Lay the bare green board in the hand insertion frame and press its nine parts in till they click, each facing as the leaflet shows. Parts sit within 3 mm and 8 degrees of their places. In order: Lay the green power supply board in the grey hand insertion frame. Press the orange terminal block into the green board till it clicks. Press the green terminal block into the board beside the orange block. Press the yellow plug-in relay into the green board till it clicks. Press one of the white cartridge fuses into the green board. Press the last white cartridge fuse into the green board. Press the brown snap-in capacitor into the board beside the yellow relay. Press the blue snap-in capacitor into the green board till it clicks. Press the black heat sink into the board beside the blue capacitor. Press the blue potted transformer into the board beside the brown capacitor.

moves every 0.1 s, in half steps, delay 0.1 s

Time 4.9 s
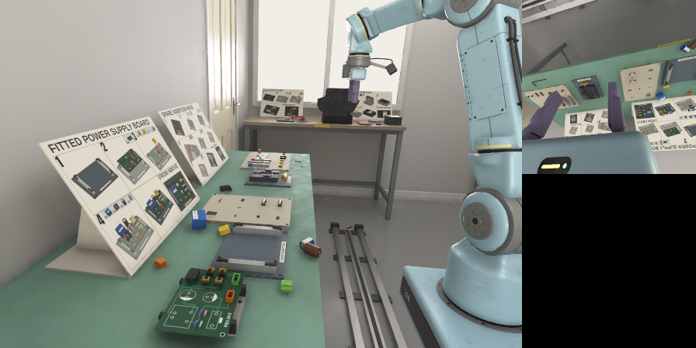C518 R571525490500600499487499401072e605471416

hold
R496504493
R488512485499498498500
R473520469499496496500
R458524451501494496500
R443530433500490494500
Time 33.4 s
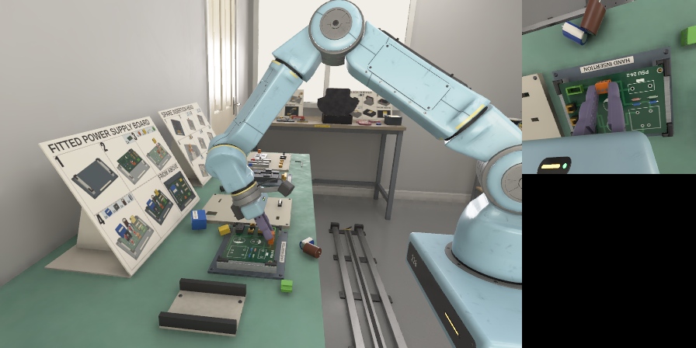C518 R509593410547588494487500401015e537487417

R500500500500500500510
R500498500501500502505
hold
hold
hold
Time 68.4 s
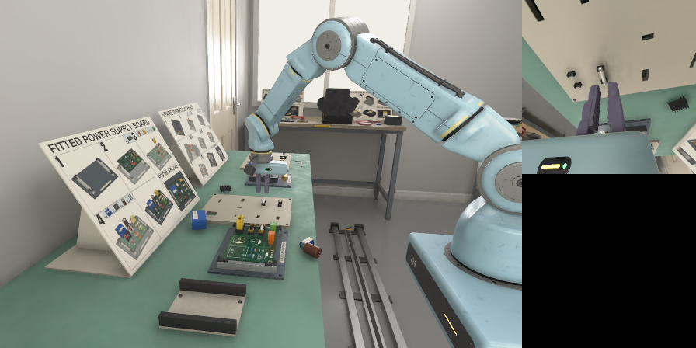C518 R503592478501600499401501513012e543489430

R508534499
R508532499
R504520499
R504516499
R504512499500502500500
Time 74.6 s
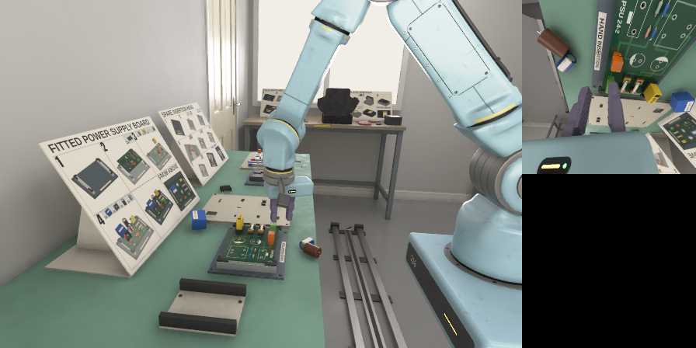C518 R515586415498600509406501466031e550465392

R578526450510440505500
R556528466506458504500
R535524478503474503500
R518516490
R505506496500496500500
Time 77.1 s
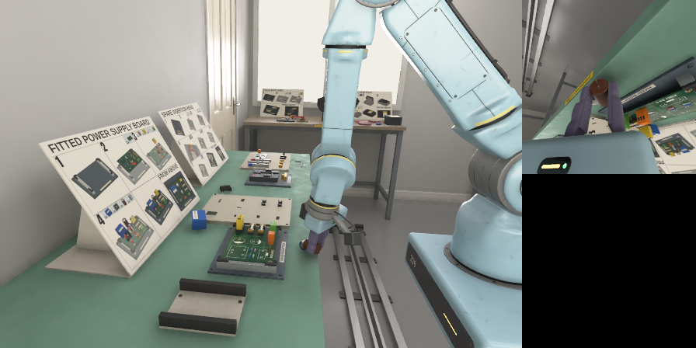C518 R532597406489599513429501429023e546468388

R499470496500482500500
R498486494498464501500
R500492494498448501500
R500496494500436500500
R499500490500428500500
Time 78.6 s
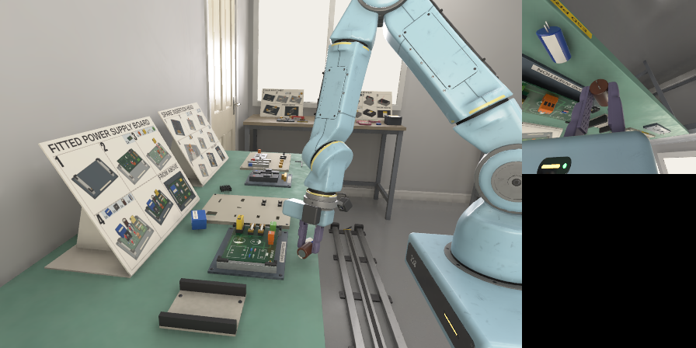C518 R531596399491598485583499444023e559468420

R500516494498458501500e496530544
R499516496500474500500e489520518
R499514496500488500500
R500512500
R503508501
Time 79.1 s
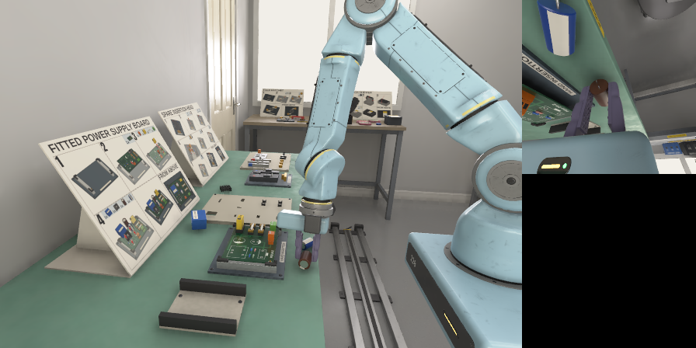C518 R531600398496598482595499470023e557475430

R500506500
hold
R500502500
hold
hold
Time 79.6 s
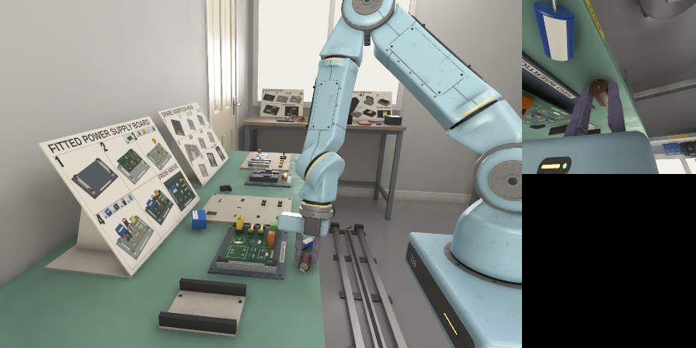C518 R531601398496598482595499470023e556475429

R500500500500500500510
hold
R500500500500500500505
hold
hold
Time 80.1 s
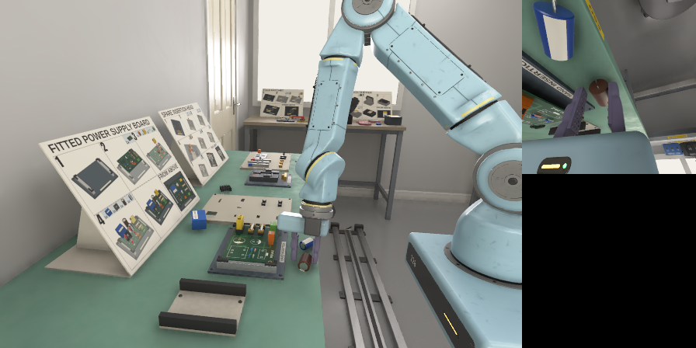C518 R531601398495598482595499470029e556475428

hold
R502500499
hold
R502488499
R500466500
R500458500500504500500
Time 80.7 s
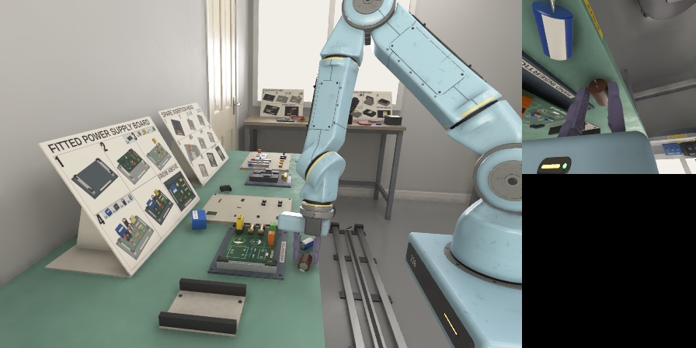C518 R531600398496598482595499470029e557475429

R500468500500512500500
R497480499498526501500
R496488499498542501500
R494492500498556501504
R493496498498568501500
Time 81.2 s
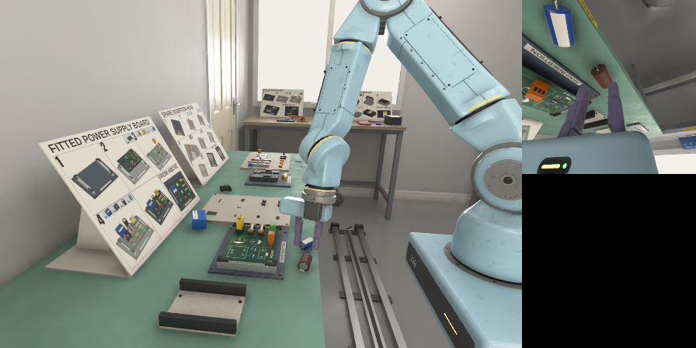C518 R531593398492598483588499452029e564469428

R495498498500572500500
R493498498500574500500
R491498499500574500500
R494498500502576499500
R494498500503574501500
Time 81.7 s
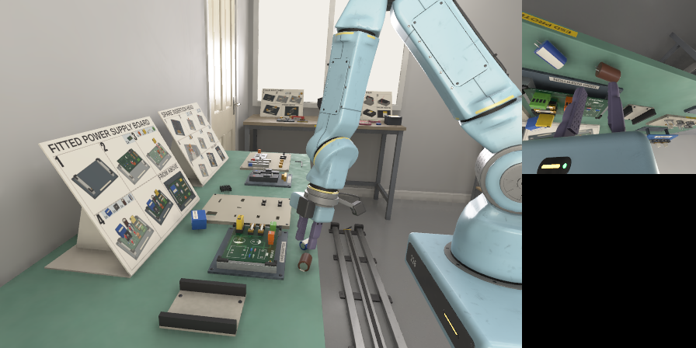C518 R529592398483598491539498408033e558463405

R493500498501574502500
R494500500501574502500
R494500500501574504500
R493500498504576505500
R493500498504576507500
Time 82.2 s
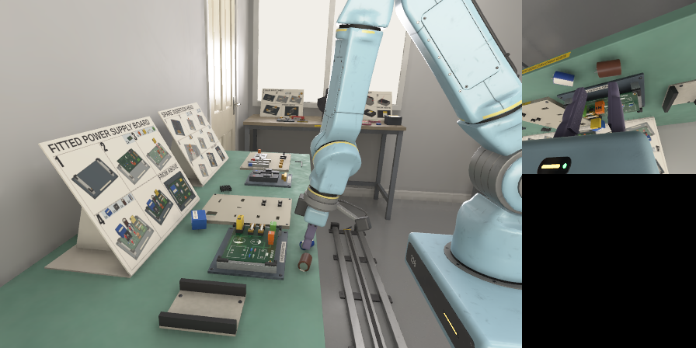C518 R527592398480598506469499405033e553462387

R491500499508576510500
R494500500512572511500
R494500500514570510500
R493500498516566509500
R493500498517560507500
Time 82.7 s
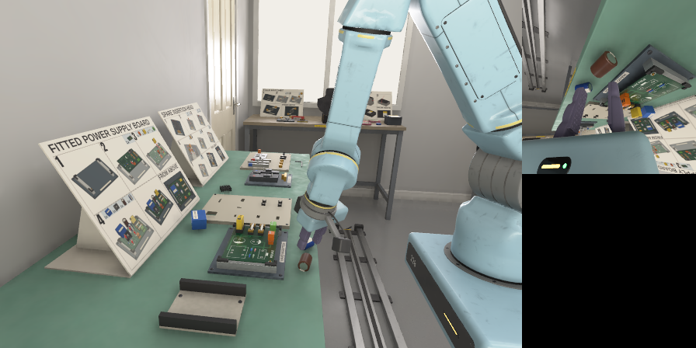C518 R525592398483595528415500447033e550466363

R495500498519560506500
R496500499522560503500e502576364
R495498498524558502500
R494498500525556500500
R496500499525550498500
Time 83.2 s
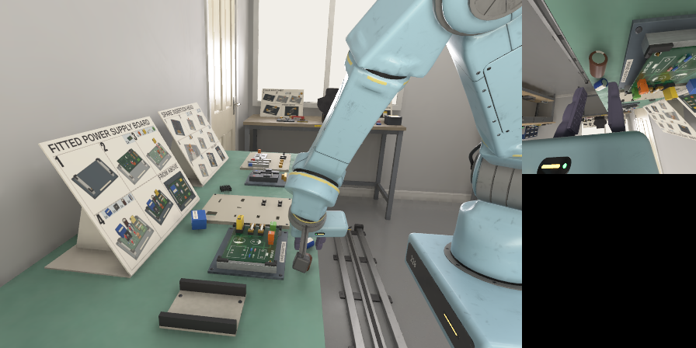C518 R524592397501587550400501502033e550483328

R496502499518536496500
R500504500509522497500
R501502502504510499500
hold
hold
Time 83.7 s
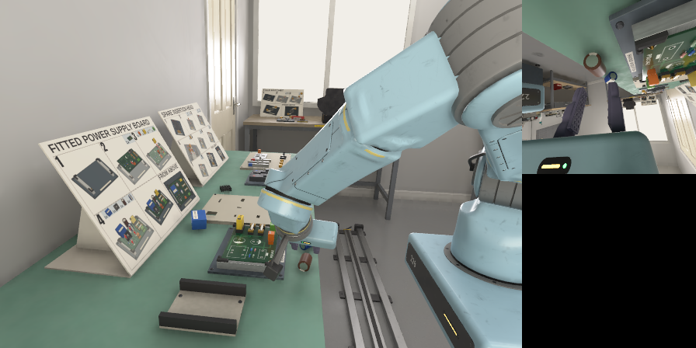C518 R523592397519579559405500531033e549501314

R502514499499502498500
R504528499499504498500
R502530499
R502526499
R500524500
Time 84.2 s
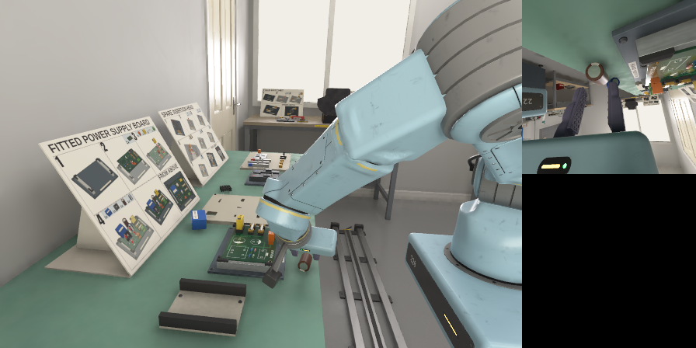C518 R524596397521579558405501533033e547504314

R500524500
R502520499
R504512499
R504506499
R502502499500500500467
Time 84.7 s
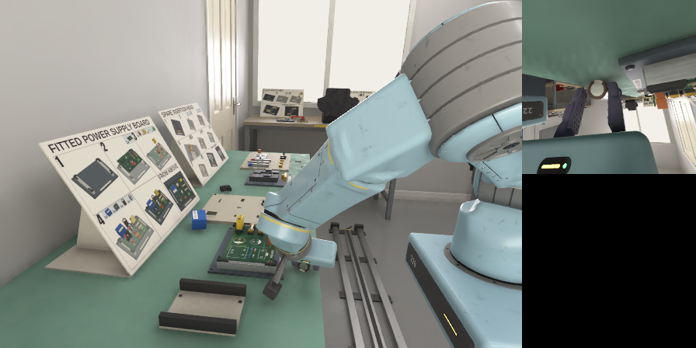C518 R524602397521579558405501532033e544508314

hold
hold
hold
hold
hold
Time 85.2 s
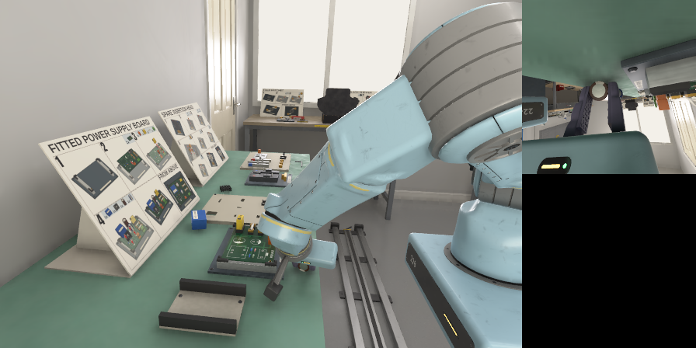C518 R524602397521579558405501532023e544508314

R500498500
R500484500
R498468501498500501500
R494458502492498503500
R487452506485496505500
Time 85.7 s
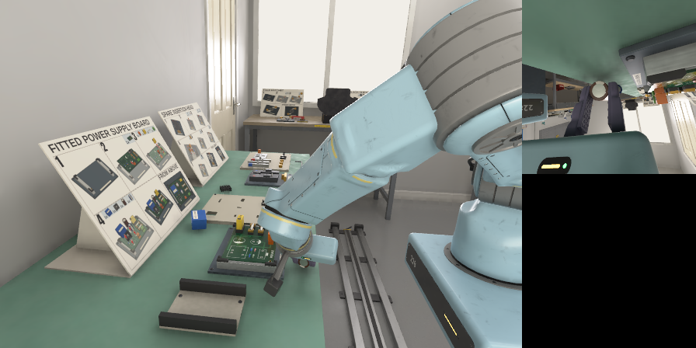C518 R524599397521579558405501532022e546505314

R477452512471492508500
R465456516460488512500
R456458519448484514500e497378658
R452462521441482514500e499402663
R451468523441482512500e497436651
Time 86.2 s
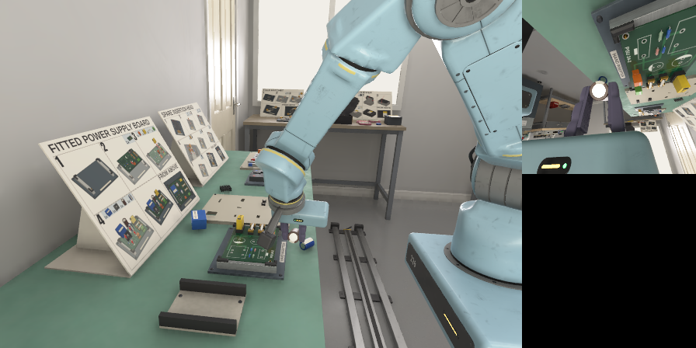C518 R517587400509594533403502523022e546478340

R452474521440484510500e488470631
R454482520439484508500e475498612
R454492520441482507500e464518605
R455502517444482504500
R453508518441484501500
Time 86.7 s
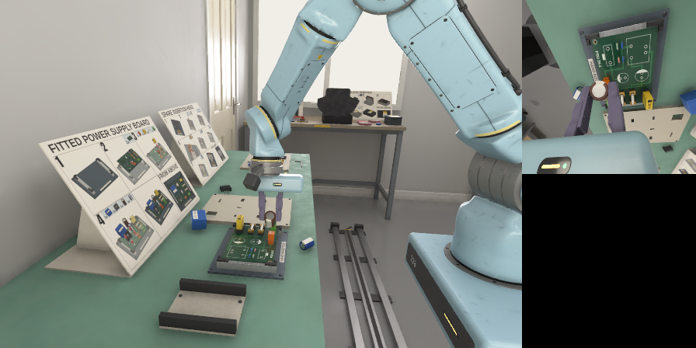C518 R504580405500598479400501507022e542472374

R452516521439482500500
R452524521438482498500
R458528519444486496500
R467528514454488497500
R478526510470492498500
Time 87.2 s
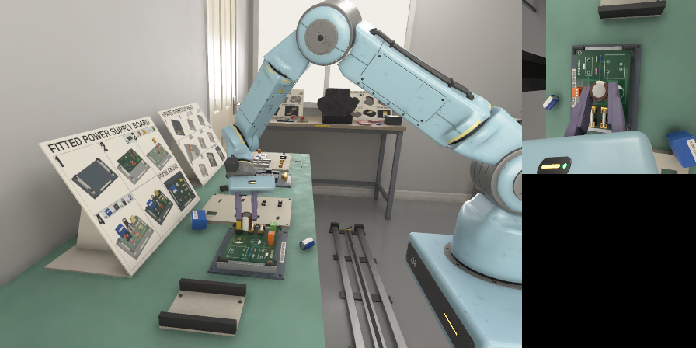C518 R491584411507573432400501491022e531490406

R489520504482496498500
hold
hold
hold
hold
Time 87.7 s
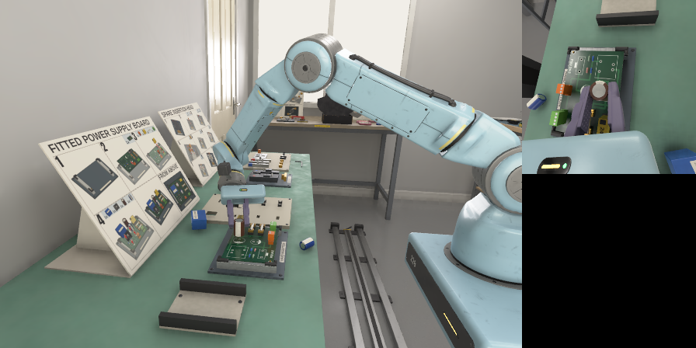C518 R488588412510561422401500487022e528500415

R500508500
R499516498499498498500
R499516498
R500512500
R502510499
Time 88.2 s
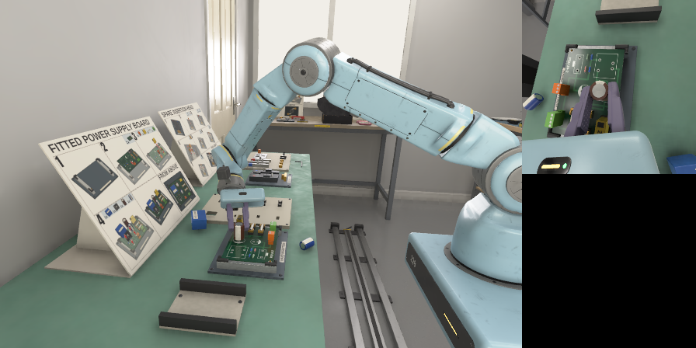C518 R488590412512561422401501486022e527502415

R500514500
R502518499
R502520499
R502518499501500502500
R502520499
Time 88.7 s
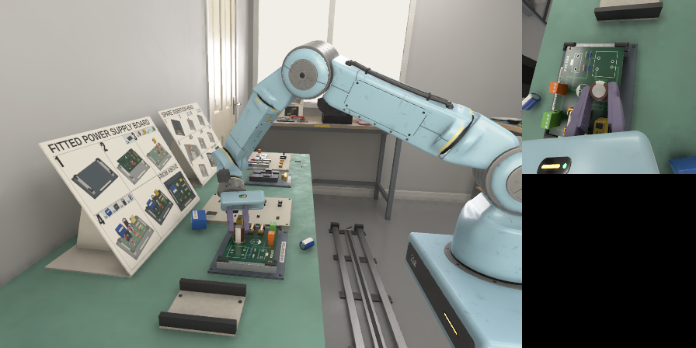C518 R488592412511561421401501486022e527503416

hold
hold
R500510500
R500502500500500500510
R500500500500500500503
hold
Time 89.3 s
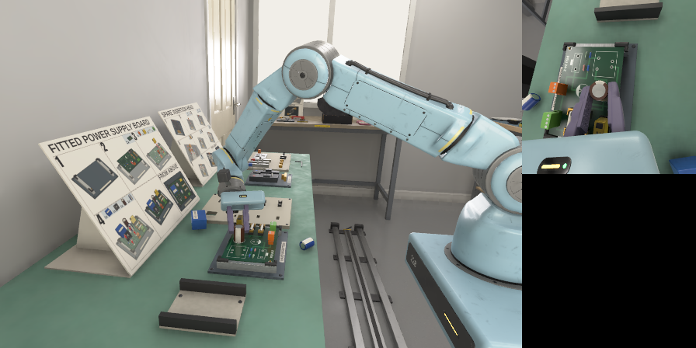C518 R488592412511560421401501487025e527503416

R498496501
R498494501
R498476501
R502460499
R506460500507504502500
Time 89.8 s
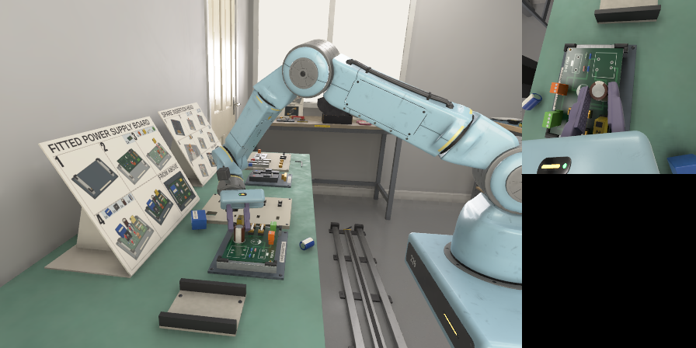C518 R488590412511560421401501487026e528502416

R513472502513510502500
R527484504526518502500
R538492506538526500503
R549498508548534498500e526428411
R556504510556540496500e527432395
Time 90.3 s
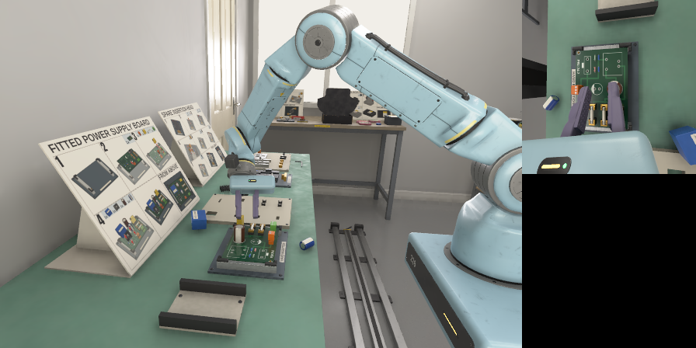C518 R493583413501574433400501500028e533487406

R561506511558542491500e526446390
R563510512559542486500
R563514512559542480500
R563514512557542476500
R561516511554542473500
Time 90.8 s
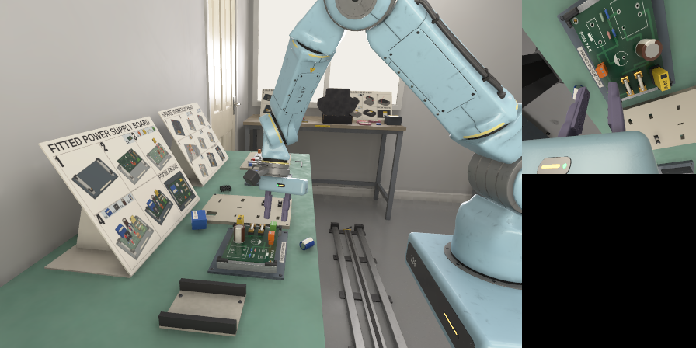C518 R510585416494598482407501538029e539475377

R561522511553542469500
R551524508544536468500
R542524507535530471500
R532524506524522479500
R520520504514514487500
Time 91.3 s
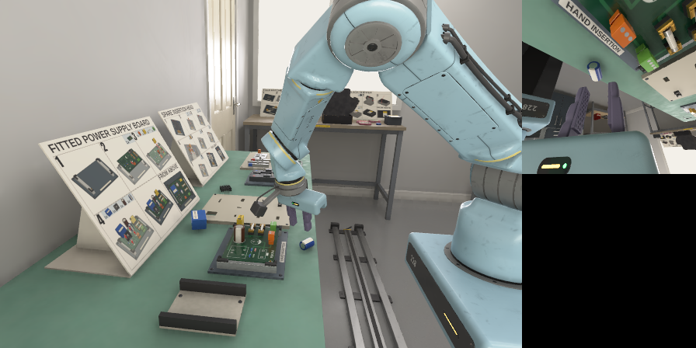C518 R525590419521595522426500568029e533492346

R510512503508506493500
hold
R500502500
hold
hold
hold
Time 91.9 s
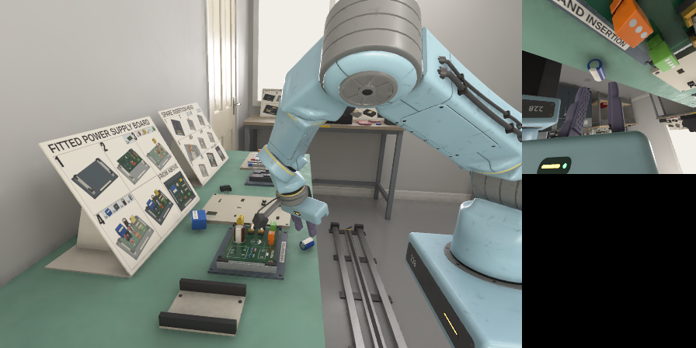C518 R528593420528592528431499572029e530500340

R502514499500502500500
R503528497500504500500
R504528499
R502522499
R500522500
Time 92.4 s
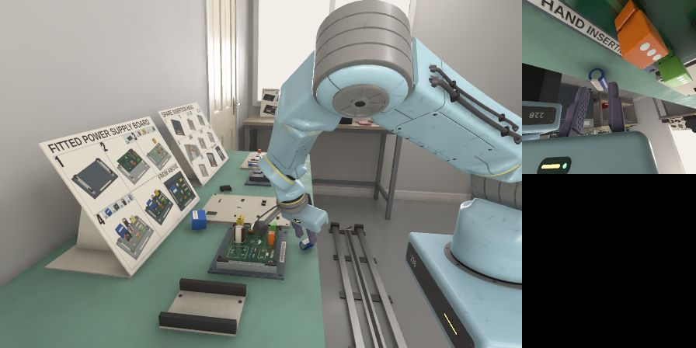C518 R528598419529592527432499573029e529503341

R500522500
R502518499
R501512497
R499506498
R500502500500500500471
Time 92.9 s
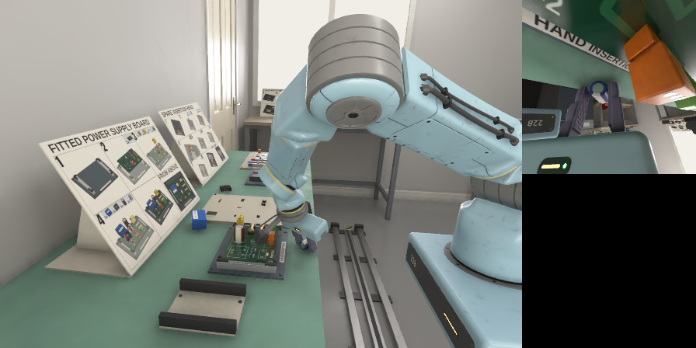C518 R528603419529592527432499573029e527506342

hold
hold
hold
hold
hold
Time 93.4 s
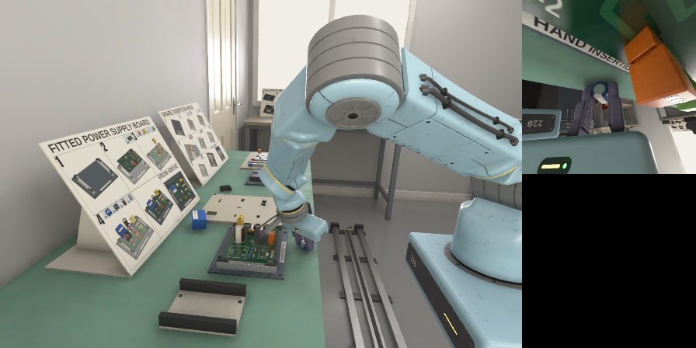C518 R529603419529592527432499573020e527506342

R500498500
R500484500e506494494
R500468500499502503500e513482494
R496462499494504506500e515464506
R489462499489508512500e515450525
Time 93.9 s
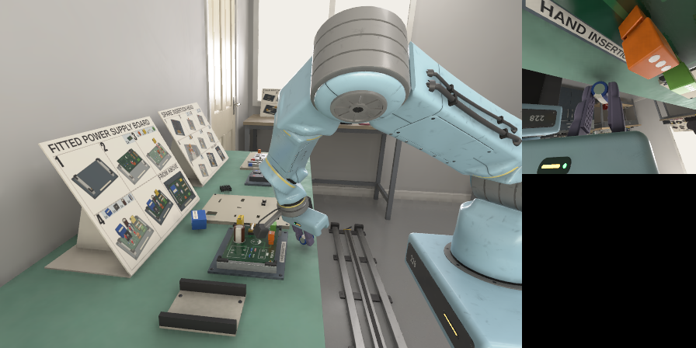C518 R528598419528592526433499574020e528504341

R480466496481516524500
R472468497472524535500
R463466498466530548500
R458466495464534557500
R456464494466536562500e539426590
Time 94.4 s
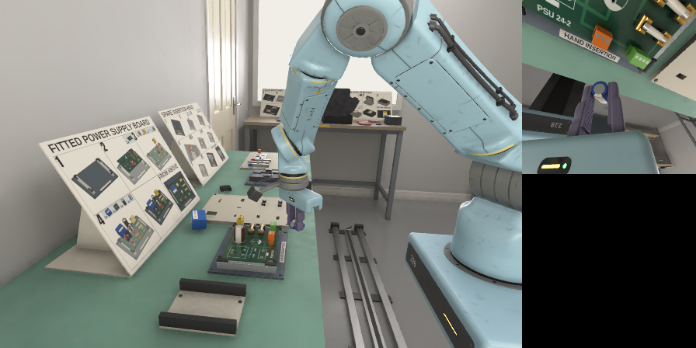C518 R521589418500600501450499586020e534485356

R456466494471536563500e531450572
R456472494476534565500e516474552
R458478493480534566500e498496539
R456488494485534567500e479520531
R454498497490534569500e460542533
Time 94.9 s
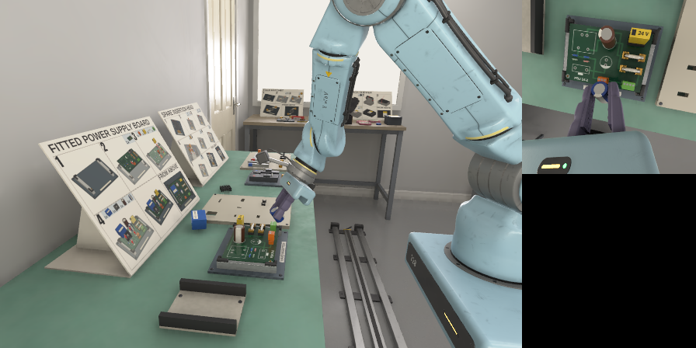C518 R509581416442580488481500598020e540474373

R459512497495532565500e445566531
R468524498498528556500e433588521
R478536497501520540500e436594509
R487542498503514527500
R494530500
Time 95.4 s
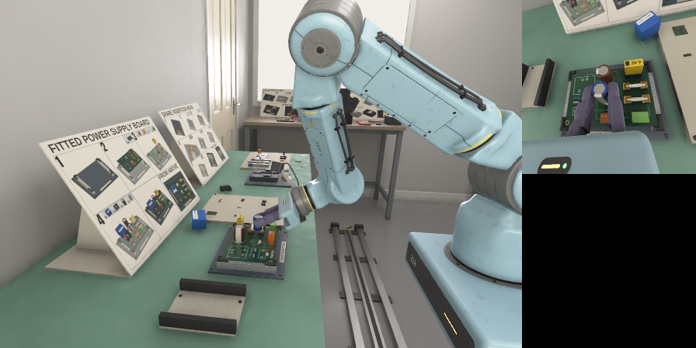C518 R500587416410543505506500600020e526491379

R497512499499502504500
hold
hold
R500502500500494500500
R499502498500486500500
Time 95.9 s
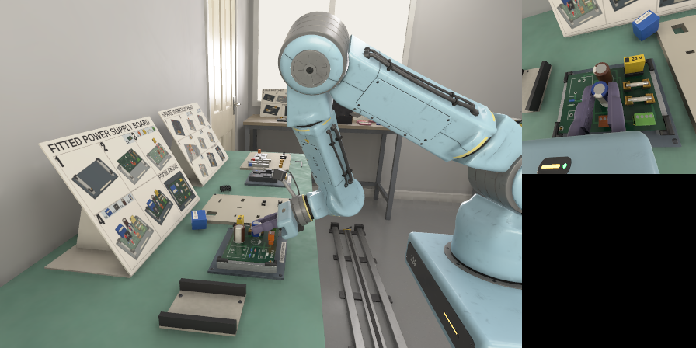C518 R499589416408540507508501600020e522498380

R499502498498480501500
R499504496498478501500
R499506498501484502500
R497506499501490502500
hold
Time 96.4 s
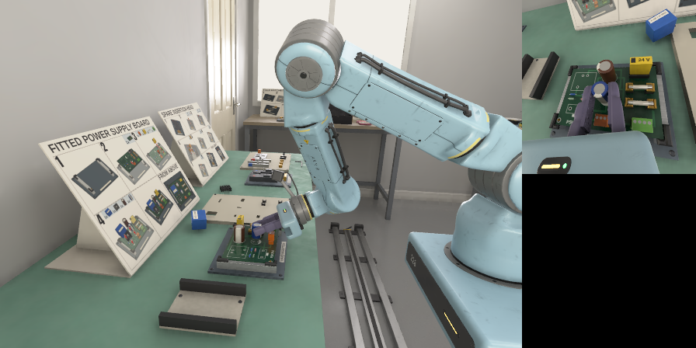C518 R499590415408539492492501600020e521500386

hold
hold
R500502500
R500504500500498500500
R500508500
R500510500
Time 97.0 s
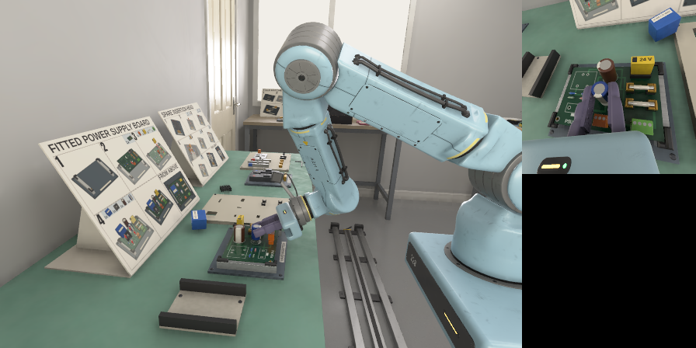C518 R499591415408538490490501599020e521500387

R500510500
R500510500
R500512500
R500514500
R500516500
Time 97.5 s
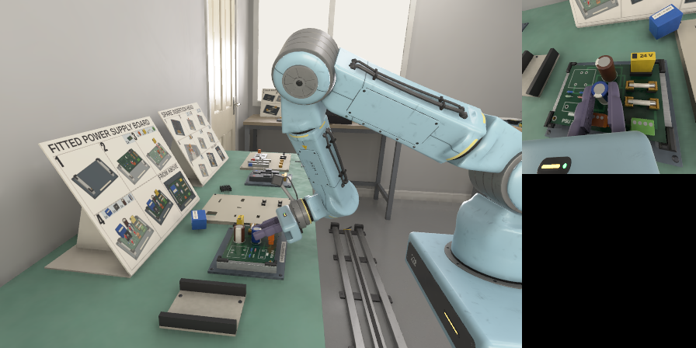C518 R499593415408537490490502599020e520503389

R500520500
hold
hold
R499522498
R499524498
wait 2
R500510500502498499500
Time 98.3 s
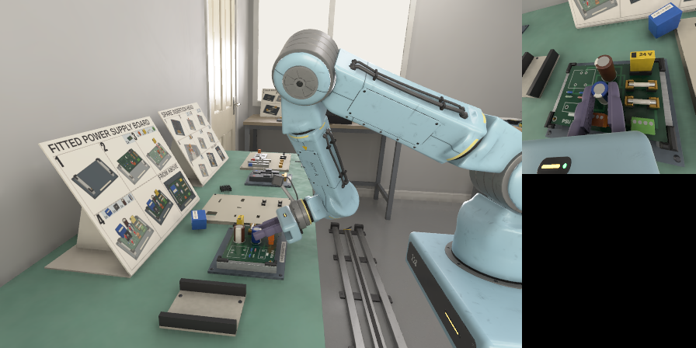C518 R499593415408537491491503600020e520503389

R500498500500500500500
R500490500
R500482500
hold
hold
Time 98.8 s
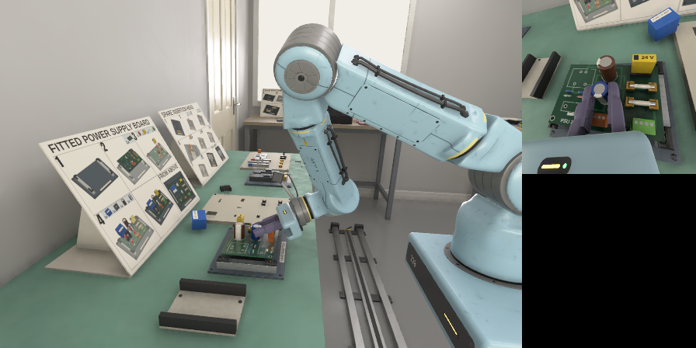C518 R499591415408537490491503600020e521501389

hold
R502502499
R502506499
R500508500
R500508500
R500506500
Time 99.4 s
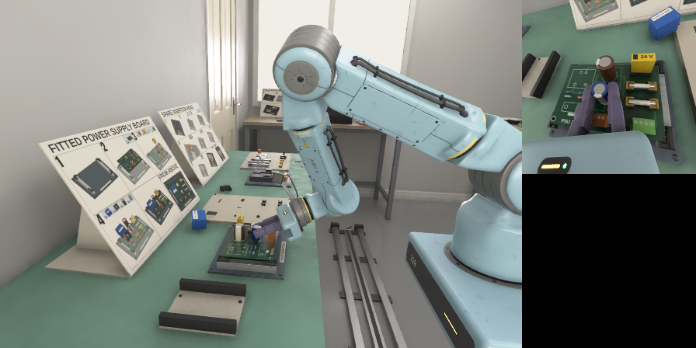C518 R499592415408537490491503600020e521501389

R500506500
hold
hold
R500500500
R500500500500500500510
R500500500500500500504
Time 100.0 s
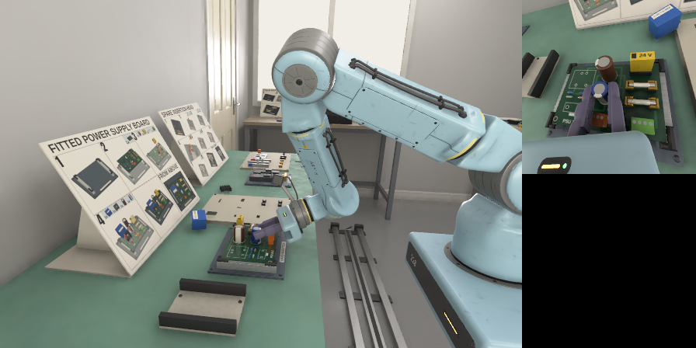C518 R499592415408537490491503600020e520502390

hold
hold
R500498500499500498500
R498490501501500491500
R500480500502500482500
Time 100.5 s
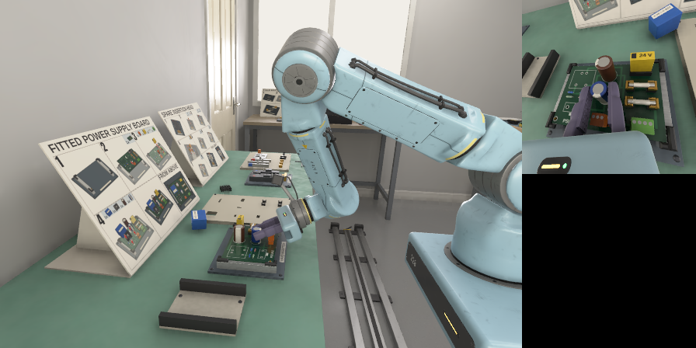C518 R499592415408537490491503600024e521502389

R501474497502498474500
R500474500502498470500e533440442
R499484498503500465500e532452438
R498496494504500463483
R499502496504500463500
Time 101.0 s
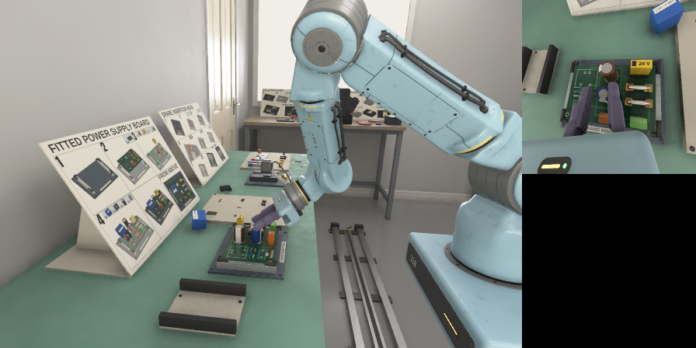C518 R499587415419558490490503599024e528489377

R499504496504500463500
R501504496504500463500
R501500496504500463500
R501500496504500463500
R501500496502500463500
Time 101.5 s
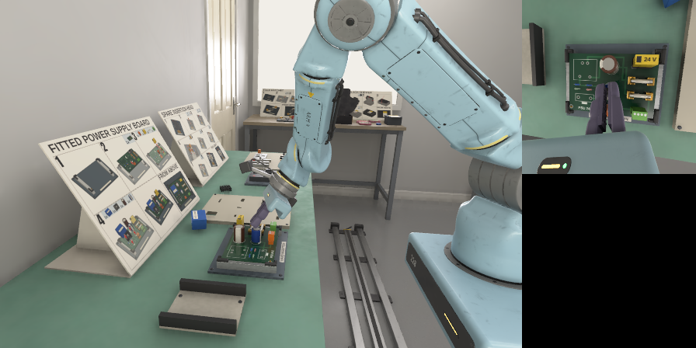C518 R499587413444583492490503599004e534482366

R501500496502500470500
R500500500502500476500
R499504498501500485500
R500510500
R502512499
